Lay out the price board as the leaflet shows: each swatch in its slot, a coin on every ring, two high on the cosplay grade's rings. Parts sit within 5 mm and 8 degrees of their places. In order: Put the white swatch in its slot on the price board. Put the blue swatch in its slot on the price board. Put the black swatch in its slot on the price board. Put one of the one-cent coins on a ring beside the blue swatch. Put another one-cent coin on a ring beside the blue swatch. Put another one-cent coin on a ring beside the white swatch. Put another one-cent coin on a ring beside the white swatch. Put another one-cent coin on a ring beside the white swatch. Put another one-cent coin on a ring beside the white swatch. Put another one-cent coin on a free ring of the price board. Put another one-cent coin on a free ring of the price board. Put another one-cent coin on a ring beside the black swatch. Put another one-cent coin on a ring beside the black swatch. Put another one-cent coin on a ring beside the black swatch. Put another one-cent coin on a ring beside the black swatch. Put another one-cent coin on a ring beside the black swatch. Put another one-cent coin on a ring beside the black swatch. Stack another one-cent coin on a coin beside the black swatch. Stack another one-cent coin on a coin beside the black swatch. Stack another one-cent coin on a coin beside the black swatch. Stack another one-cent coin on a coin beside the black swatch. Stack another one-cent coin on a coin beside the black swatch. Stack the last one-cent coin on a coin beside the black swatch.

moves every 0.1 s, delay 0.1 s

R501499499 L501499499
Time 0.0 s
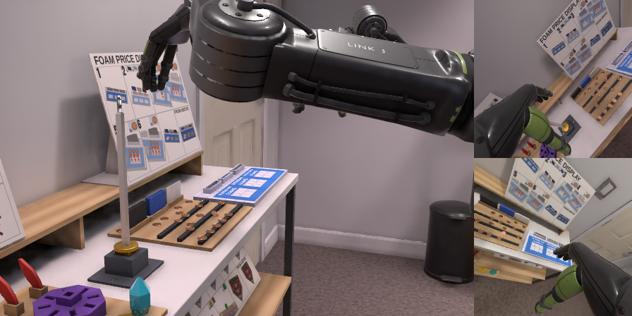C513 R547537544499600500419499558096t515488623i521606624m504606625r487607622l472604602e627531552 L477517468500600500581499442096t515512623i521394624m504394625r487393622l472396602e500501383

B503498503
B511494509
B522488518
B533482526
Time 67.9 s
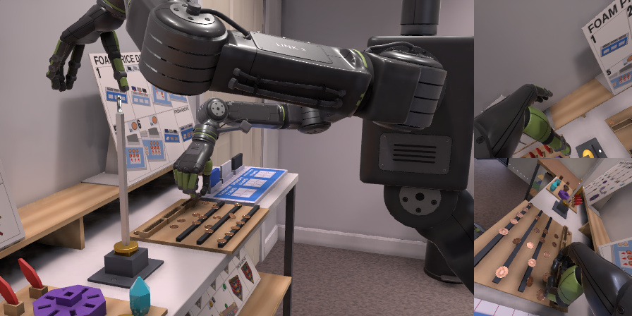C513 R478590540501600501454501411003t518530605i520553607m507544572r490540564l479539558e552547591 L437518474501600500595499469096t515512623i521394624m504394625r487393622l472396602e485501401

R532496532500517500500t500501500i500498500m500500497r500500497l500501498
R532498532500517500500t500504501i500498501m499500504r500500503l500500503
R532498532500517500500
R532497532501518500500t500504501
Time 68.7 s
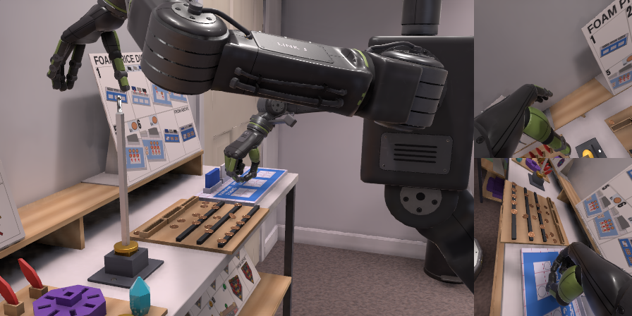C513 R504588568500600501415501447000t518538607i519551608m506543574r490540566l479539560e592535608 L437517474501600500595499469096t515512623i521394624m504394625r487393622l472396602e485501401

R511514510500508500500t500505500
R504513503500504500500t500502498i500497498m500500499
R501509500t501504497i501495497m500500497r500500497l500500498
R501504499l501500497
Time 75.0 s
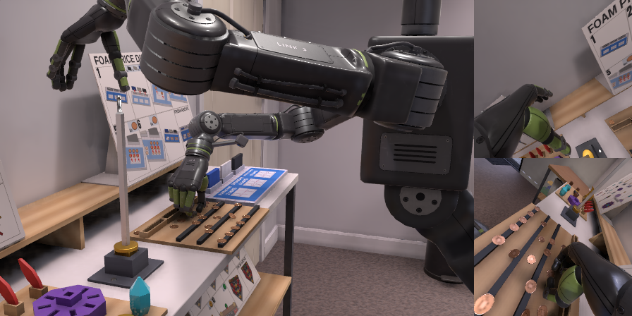C513 R475597525500600501467501406007t518527607i519556608m506543572r490541564l479539557e545552584 L437517474501600500595499469096t515512623i521394624m504394625r487393622l472396602e485501401

Rm500500497l501501498
Rm500500497r500500497l501501498
Rm500500497r500500497l500500498
hold
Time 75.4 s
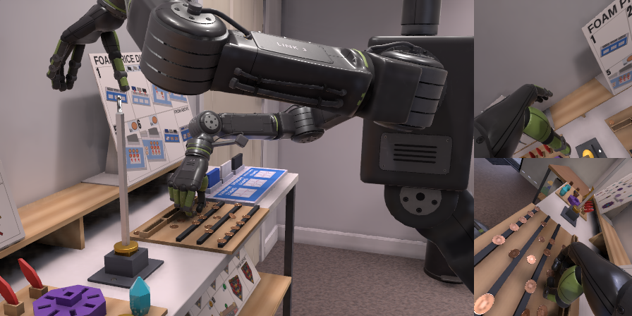C513 R475597525500600501467501406007t518528607i518556608m506543568r490541561l479540555e545552584 L437517474501600500595499469096t515512623i521394624m504394625r487393622l472396602e485501401

Rt499503498m500501498r500501498l500501498
hold
R501499499
R501496499500501500500
R501490500500502500500
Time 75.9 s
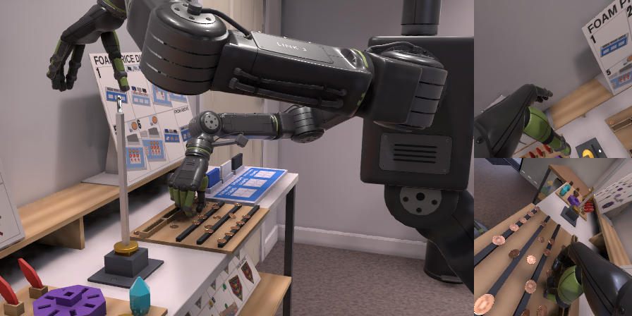C513 R475597525500600501467501406007t518528607i518557608m506544565r490541558l479541552e545552584 L437518474501600500595499469096t515512623i521394624m504394625r487393622l472396602e485501401

R503483503500505500500
R508480510500508500500t499501499r499501499e508489514
R517483523500512500500t499500499i501496498m500500501r500501501l500499501
R526488535500516500500m500500502r500500501
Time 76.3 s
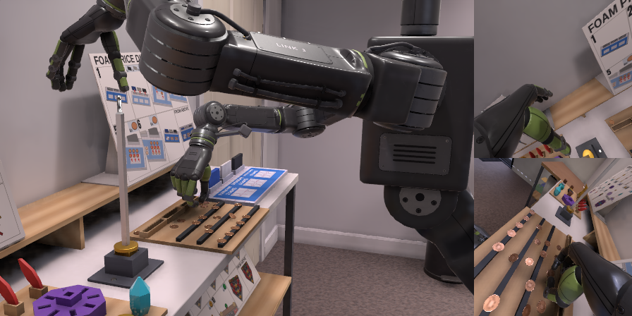C513 R477590528501600501458502409007t518528607i518557609m506544565r490542558l479541552e547549587 L437518474501600500595499469096t515512623i521394624m504394625r487393622l472396602e485501401

R530493540500518500500r500500502l500499502
R531497541500517500500
R530498541500517500500t500502499i501496498r500500501
R530498541500517500500
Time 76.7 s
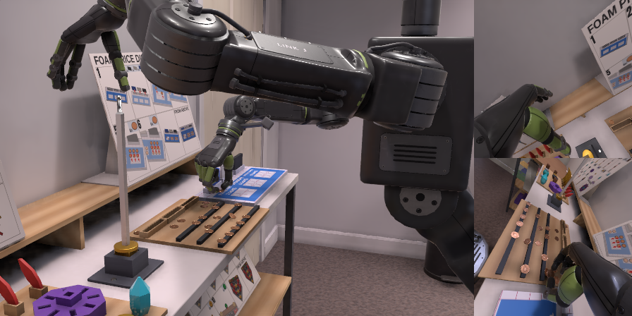C513 R489588546500600501436501423008t517527607i519556608m506544567r490542560l478540554e565545600 L437517474501600500595499469096t515512623i521394624m504394625r487393622l472396602e485501401

R530498541500517500500t500503498i501495497r500500499
R530499540500518500500m500500499l500500499
R530503539500518500500m500500498r500500498l500501498
R527507535500516500500
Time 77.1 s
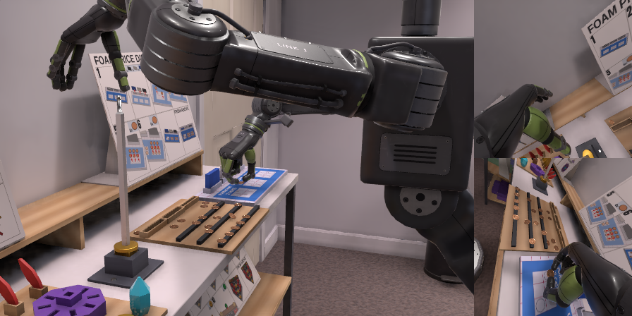C513 R502588564500600501418501443008t518528607i519556609m506544567r490542559l478540554e587538607 L437517474501600500595499469096t515512623i521394624m504394625r487393622l472396602e485501401

R518512523500511499500r500501499
R508514510501507499500m500500499
R502512503501504500500
R501508500
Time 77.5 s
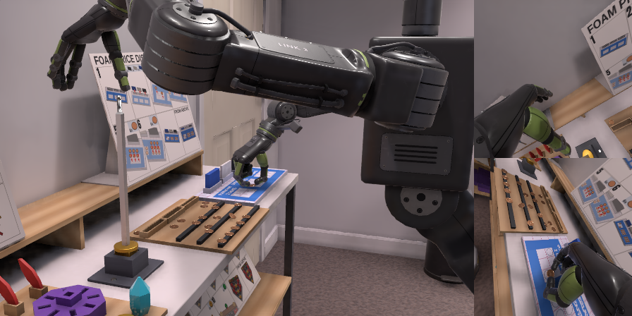C513 R508593573501600501410501456008t518528607i519557609m507544565r490543558l478541552e598532609 L437517474501600500595499469096t515512623i521394624m504394625r487393622l472396602e485501401

hold
R501500499
hold
hold
hold
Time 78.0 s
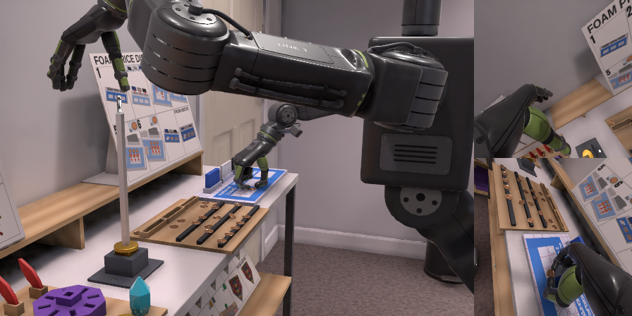C513 R508595573500600501410501457008t518528607i519557609m507544565r490543558l478541552e599532608 L437517474501600500595499469096t515512623i521394624m504394625r487393622l472396602e485501401

hold
hold
R499499499
R497500498
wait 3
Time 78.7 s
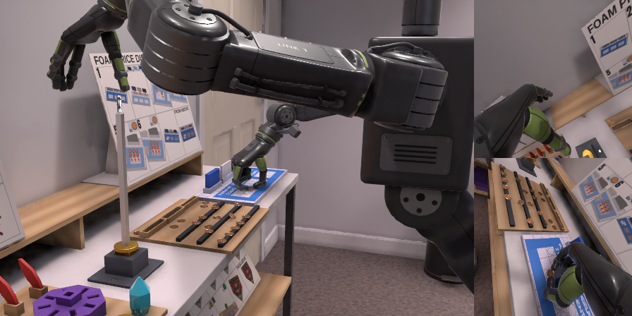C513 R507595573501600501410501457008t518528607i519557609m507544565r490543558l478541552e598533608 L437517474501600500595499469096t515512623i521394624m504394625r487393622l472396602e485501401

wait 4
R501500500t500501499i500497498
Rt500499500i500499500
Rt500498500i500502500
Rt499496500i500505500
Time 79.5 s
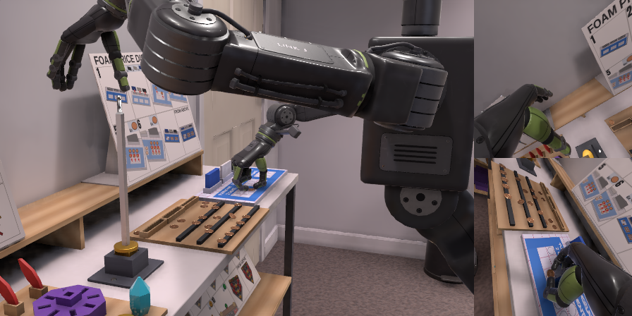C513 R507596573500600501410501457008t518527607i519556608m507544564r490543558l478541552e598533608 L437517474501600500595499469096t515512623i521394624m504394625r487393622l472396602e485501401

R500495499t499493500i499514500m500500502r500500502l500500502
R500491499499501500500t499497500m500499506
R500485496499503500500t500501499i498508499m500500506r500497504l501497503
R500481490500505500500i499502499m500500506r500498504l501498503
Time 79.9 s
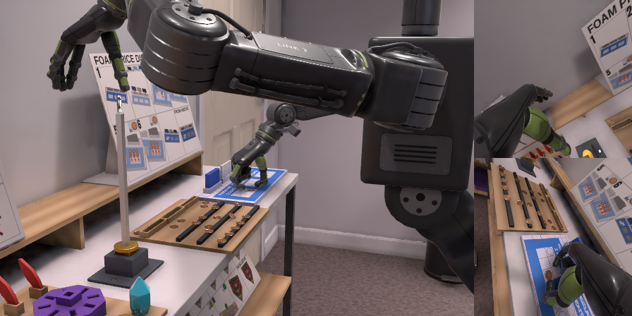C513 R507594573500600501410501457019t517521607i518568609m507544567r490543559l478541554e598533608 L437517474501600500595499469096t515512623i521394624m504394625r487393622l472396602e485501401

R497482475501508500500t500502500m500500504r500500503l500500503
R493487459500510500500m500500503r500501503l500501503
R491492451500511500500r500500502l500500502e470522495
R491496449500512501500
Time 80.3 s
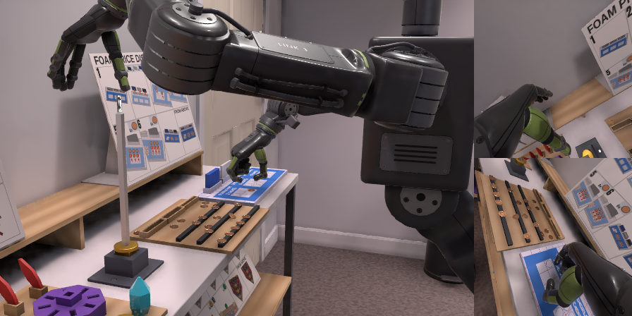C513 R506587563501600501405501468017t517524606i517570608m507544573r490541563l478540557e594535608 L437517474500600500595499469096t515512623i521394624m504394625r487393622l472396602e485501401

R491498449500512501500r500499501l500499501
R492499449500512500500r500499501
R492498449501512500500
R492498449501512501500
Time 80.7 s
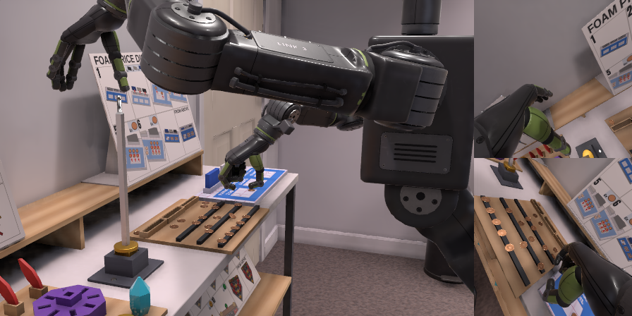C513 R502587541500600501401500485017t517524607i517570608m507544574r490540565l478539559e577549601 L437518474501600500595499469096t515512623i521394624m504394625r487393622l472396602e485501401

R492498449500511501500
R492498450500511500500e451523456
R492499450500512500500e452518452
R492499450501512501500
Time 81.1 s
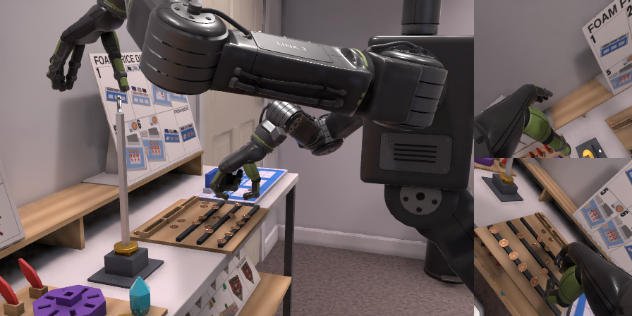C513 R498586519499600500400499503017t517524607i517570608m507544574r490540566l478539559e556562584 L437518474501600500595499469096t515512623i521394624m504394625r487393622l472396602e485501401

R492498450501511501500
R492499450500511500500
R492502451500511500500
R493506454500511501500
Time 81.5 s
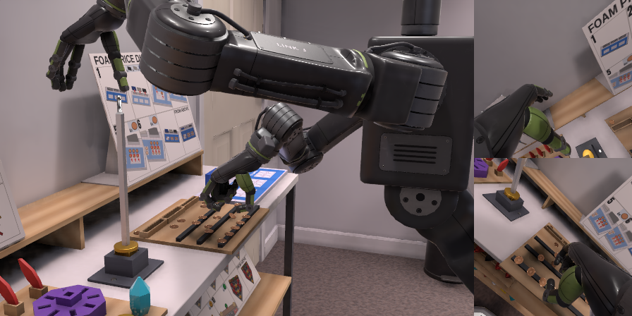C513 R495586497499600501402499520017t517524607i517570608m507544574r490540566l478539559e540567560 L437518474501600500595499469096t515512623i521394624m504394625r487393622l472396602e485501401

R496511469500509501500
R499514485500505501500e499503484
R500513496500502501500e501502497
R501509499499501500500
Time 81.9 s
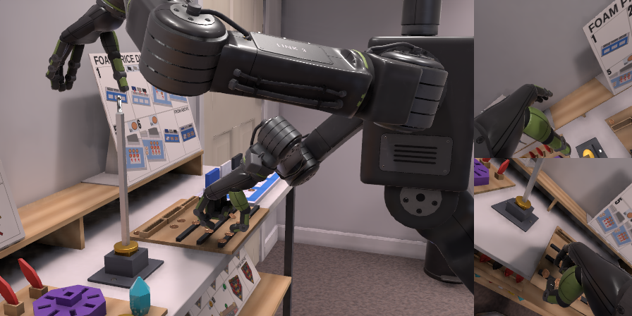C513 R492591483498600502406498533017t517524607i517570608m507544574r490540566l478539559e536570543 L437518473501600500595499469096t515512623i521394624m504394625r487393622l472396602e485501401

hold
hold
hold
hold
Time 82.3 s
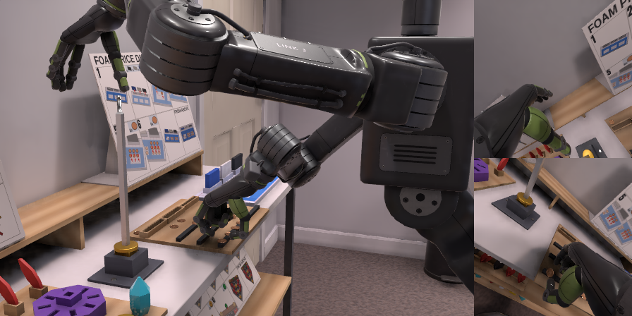C513 R492593482498600501406498534017t517524607i517570608m507544574r490540566l478539559e536570543 L437518474501600500595499469096t515512623i521394624m504394625r487393622l472396602e485501401

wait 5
R501499501
hold
R501499501
hold
hold
R501502500500500501500
R500504499
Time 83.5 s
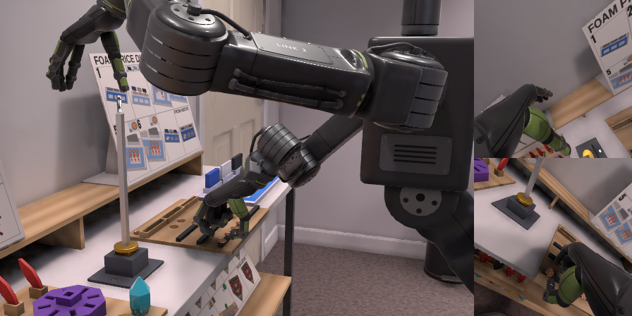C513 R492593483498600501406498534017t517524607i517570608m507544574r490540566l478539559e536570544 L437518474501600500595499469096t515512623i521394624m504394625r487393622l472396602e485501401

hold
hold
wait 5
R501501500t501505500i500495500
R502502500
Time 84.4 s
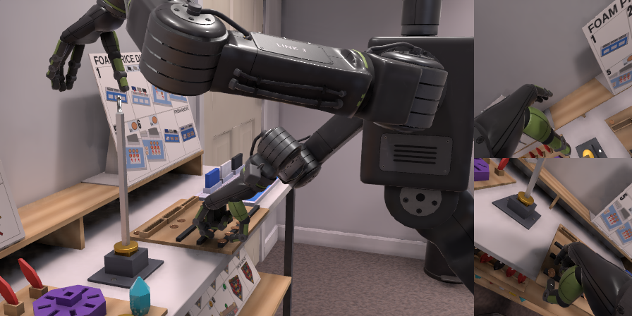C513 R492594482498600501406497534017t517524607i517570608m507544574r490540566l478539559e537571543 L437518474501600500595499469096t515512623i521394624m504394625r487393622l472396602e485501401

Ri501495500
R501499501i500495500
Rt500501500i501495500
Rt499497500i500495500
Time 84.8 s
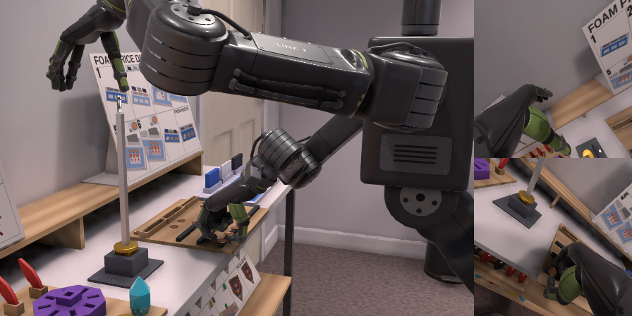C513 R492595482498600501406497534009t518529607i518564608m507544574r490540566l478539559e537571544 L437518474501600500595499469096t515512623i521394624m504394625r487393622l472396602e485501401

Ri501495500
Ri501495500
Ri501495500
Rt500499500i500495500
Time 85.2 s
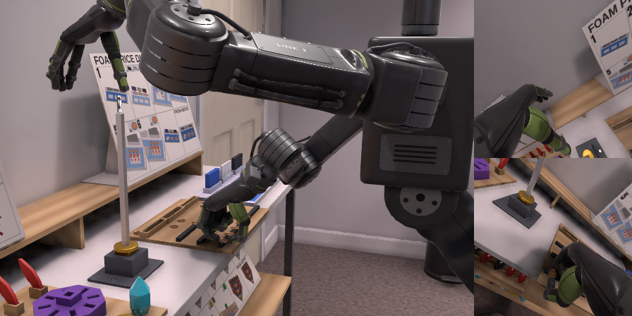C513 R492595482498600501406497534009t517527607i519558608m507544574r490540566l478539559e537571544 L437518474501600500595499469096t515512623i521394624m504394625r487393622l472396602e485501401

Rt501501500i499500500
Rt501504499i500498499
Rt501506498i501497498m500500497r500500497l501501497
Rt500504498i501496497
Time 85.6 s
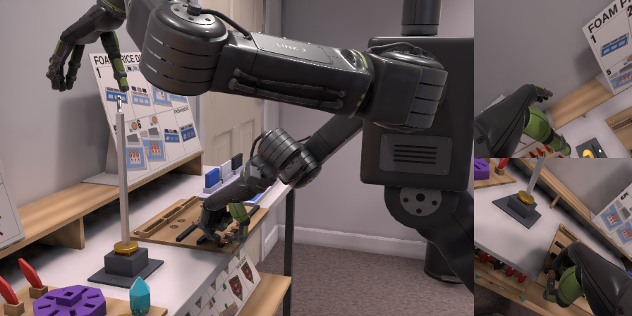C513 R492595482497600501406497534008t518527607i518556608m507544574r490540566l478539559e537571544 L437518474501600500595499469096t515512623i521394624m504394625r487393622l472396602e485501401

R501496501m500500497r500500497
R501491501500499500500t499502498m500500497r500500497l500500498
R501485504500497500500m500500497l500500498
R502481509500494500500m500500497r500500497l500500498
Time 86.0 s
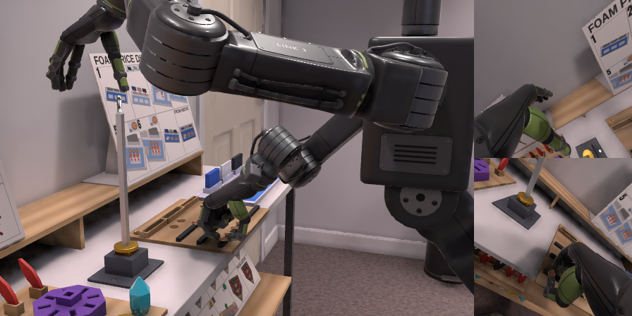C513 R492593482497600501406497533007t518529607i519557609m507544570r490540562l479540556e537571544 L437518474501600500595499469096t515512623i521394624m504394625r487393622l472396602e485501401

R504483525500491500500m500500497l500501498
R505488542500488499500e511491548
R505494551500487499500m500500497r499501498l500501498e520490558
R505498552500487500500e528489559
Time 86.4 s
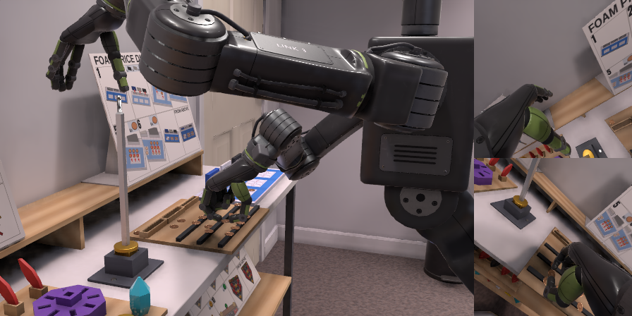C513 R493587492498600501402498521007t518529607i518557609m507544566r491540559l479540553e538568556 L437518474501600500595499469096t515512623i521394624m504394625r487393622l472396602e485501401

R506500551500487500500e534487557
R506500550500487499500r500502499
R506499551500487499500
R506499551500487499500
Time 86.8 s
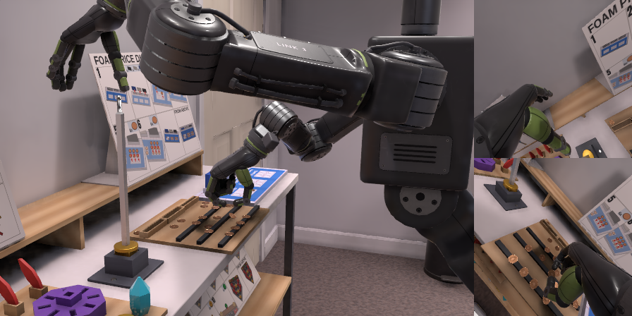C513 R494587515499600501400499501007t518529607i518557609m507544564r490541558l478541552e551562581 L437518474501600500595499469096t515512623i521394624m504394625r487393622l472396602e485501401

R506500551499487499500
R505500551499487500500
R505499551500487500500
R505500551500487500500
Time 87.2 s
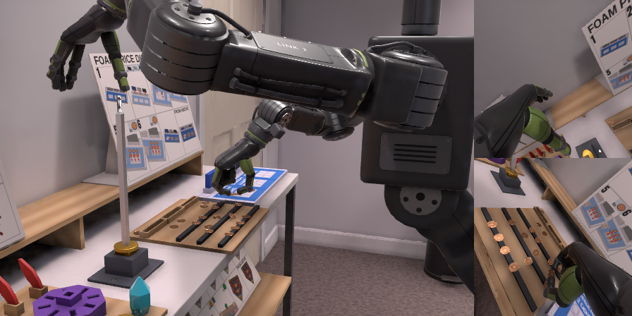C513 R496587537500600501402500481007t518529607i518557608m507544564r490542557l478541552e571551598 L437517474501600500595499469096t515512623i521394624m504394625r487393622l472396602e485501401

R505503550500487500500
R504507546500488500500
R503511532500491500500t498501499i501494497
R502515516500494500500
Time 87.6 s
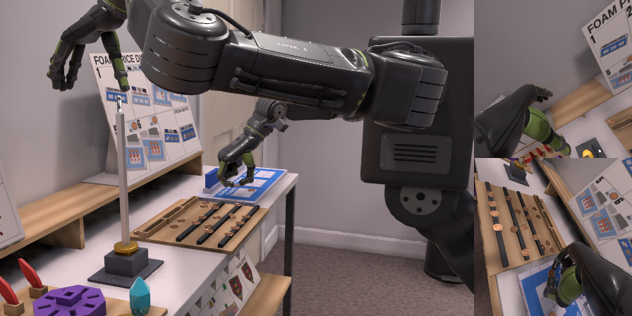C513 R498589559500600501407500463007t518529607i518557608m507544564r490542557l478541552e585540606 L437517474501600500595499469096t515512623i521394624m504394625r487393622l472396602e485501401

R502514505
R501509500500499500500
R501503499500499500500
R501500499
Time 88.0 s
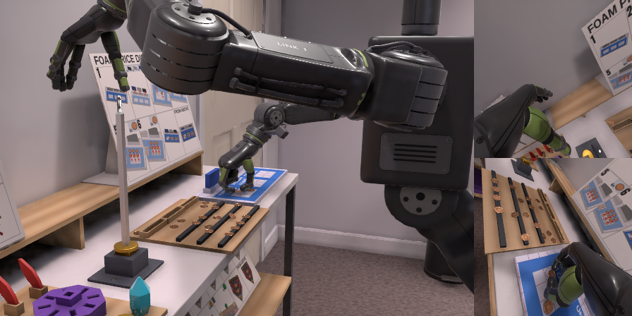C513 R498594563500600501410500457007t517528607i518557608m507544564r490542557l478541552e588540606 L437518474501600500595499469096t515512623i521394624m504394625r487393622l472396602e485501401

hold
hold
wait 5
R500499498
hold
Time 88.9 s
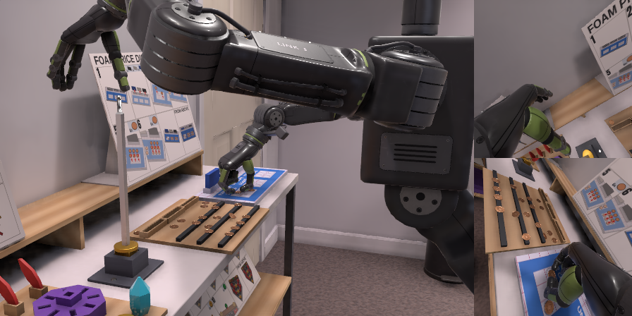C513 R498595563500600501410501457007t517528607i518557608m507544564r490542557l478541552e588540606 L437517474501600500595499469096t515512623i521394624m504394625r487393622l472396602e485501401

hold
hold
R500500498501500500500
R499500497
R499500497
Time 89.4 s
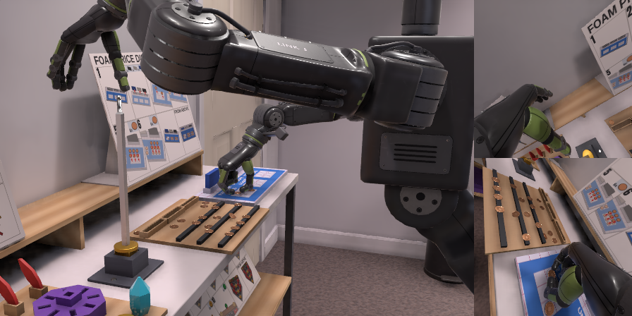C513 R498595563500600501410501457007t517528607i518557608m507544564r490542557l478541552e587540606 L437517474501600500595499469096t515512623i521394624m504394625r487393622l472396602e485501401

hold
hold
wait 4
R501500500500500499500i500497498
R501501500t501500500i500499500
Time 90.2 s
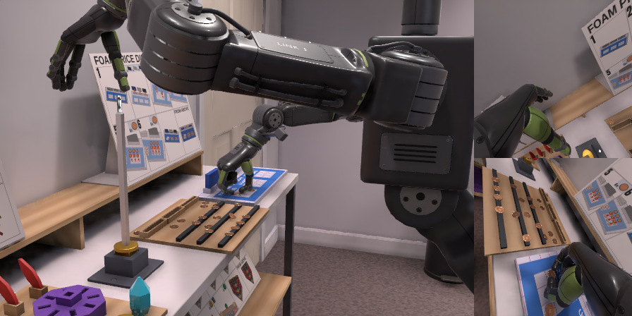C513 R498595562501600501410501457007t517528607i518557608m507544564r490542557l478541552e586541606 L437517474501600500595499469096t515512623i521394624m504394625r487393622l472396602e485501401

Rt500498500i500502500
Rt499495500i499505500
R501495499t498490501i498514500m500500503r500500502l500500502
R501490499500501500500t500495500i499512500m500500506
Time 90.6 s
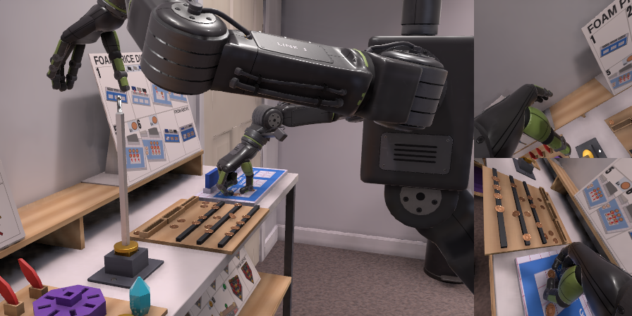C513 R498596562501600501410502457012t516525607i518560608m507544564r490542557l478541552e586541606 L437517474501600500595499469096t515512623i521394624m504394625r487393622l472396602e485501401

R500484497500504501500t501501499i499507499m500499507r500498506l501498505e499493502
R500481491500506501500m500500506
R499483474500510500500r500500504l500500503
R499488457500513500500m499500503r500500502l500500502
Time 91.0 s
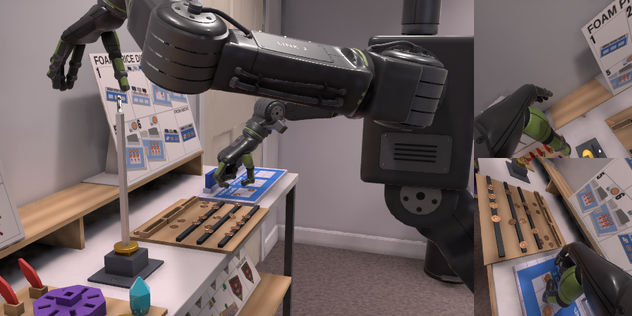C513 R498589560501600501407501463018t517523607i517570608m507543572r490540563l479539557e586539607 L437517474501600500595499469096t515512623i521394624m504394625r487393622l472396602e485501401

R498493449500514501500r500500502l500500502
R497497447500515501500m500500501
R497498447500516501500r500500502
R498498447500515501500
